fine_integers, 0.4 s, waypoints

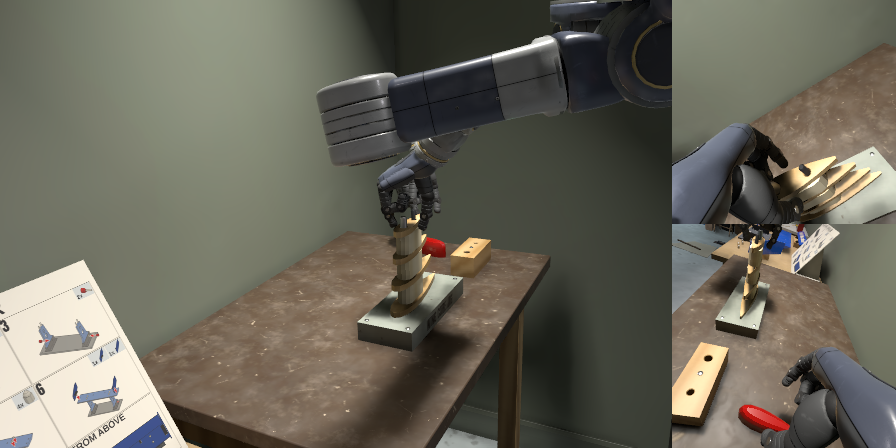R 377 -443 101, -26 16 -95, 53 85 0, 36, tips 15 12 124, 15 82 126, 7 43 74, -10 41 66, -21 39 60. L 377 -99 186, -3 -12 -99, -97 24 0, 23, tips 15 -20 124, 15 -73 126, 7 -43 73, -9 -40 63, -21 -39 58. Base. Camera 242 918 509, 24 -92 -30, -97 -23 -6
37685,-44342,10061,-7859,-27229,-1228,3611,1533,1154,12445,1516,8192,12556,664,4339,7447,-969,4063,6613,-2118,3906,5976,37706,-9855,18645,18825,-23921,1096,2324,1461,-1982,12443,1532,-7283,12565,668,-4329,7284,-949,-4031,6344,-2130,-3866,5811,0,0,0

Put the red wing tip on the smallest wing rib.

37779,-44236,8918,-7859,-27227,-1230,3605,1537,1138,12444,1519,8211,12557,665,4341,7458,-974,4058,6604,-2048,3886,5936,37697,-9708,20159,19013,-23786,1181,2348,1476,-1908,12447,1571,-7326,12564,648,-4326,7419,-948,-4030,6582,-2113,-3871,5882,58,4,9
